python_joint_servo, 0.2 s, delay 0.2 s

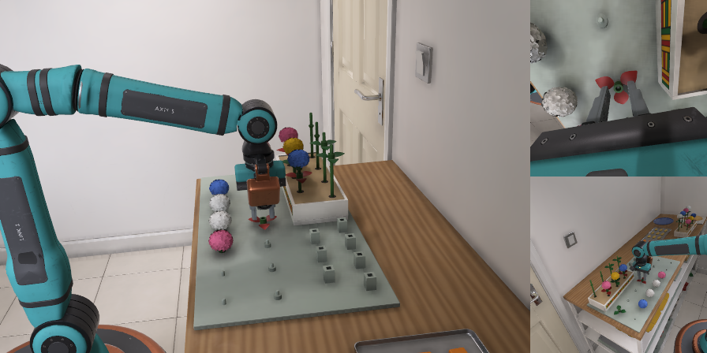R joints -4 -8 113 0 74 90, 568 35 44, 0 0 -100, 100 6 0, 30. Camera 572 -1054 595, 1 92 -39, 100 -3 -7
arm.servo_j([-0.068, -0.132, 1.978, 0.002, 1.296, 1.577])
arm.gripper.move(0.030)

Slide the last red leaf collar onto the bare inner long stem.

arm.servo_j([-0.068, -0.132, 1.990, 0.002, 1.280, 1.577])
